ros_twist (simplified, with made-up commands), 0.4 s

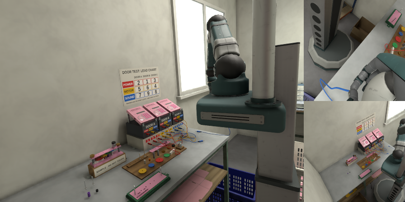R 215 -447 252, -19 -42 -89, 11 89 -44, 0, tips 17 39 107, 19 52 108, 7 44 67. Camera -76 733 527, 58 -79 -18, -81 -57 -10

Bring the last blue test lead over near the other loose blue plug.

twist: {linear: {x: 0.034, y: 0.170, z: -0.129}, angular: {x: 0.20, y: 0.10, z: 0.31}}
gripper: {position: 0.000}
thumb: {thumb_x: 0.000, thumb_y: 0.000, thumb_z: 0.000}
index: {index_x: 0.000, index_y: 0.000, index_z: 0.000}
middle: {middle_x: 0.000, middle_y: 0.000, middle_z: 0.000}
